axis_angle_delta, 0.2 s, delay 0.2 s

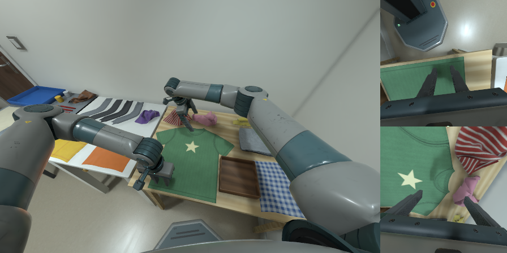R 693 -94 114, 4 -40 -92, 94 -30 17, 128. L 362 95 62, 0 0 -100, 31 95 0, 40. Base. Camera 136 -8 661, 68 -8 -73, -11 -99 0

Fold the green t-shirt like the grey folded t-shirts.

right position: 0.4 1.6 -0.8; rotation: 0.27 -0.27 -0.93 26.1
left position: 0.0 0.0 0.0
